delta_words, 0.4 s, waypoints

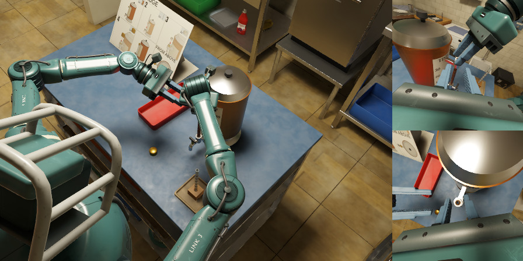R 43 864 700, 9 90 42, 98 0 -21, 30. L -17 855 728, 85 34 -40, -42 1 -91, 31. Base. Camera 1120, 3 82 58, 100 -3 0

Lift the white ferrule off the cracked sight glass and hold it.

R down 3 close 6 L right 0
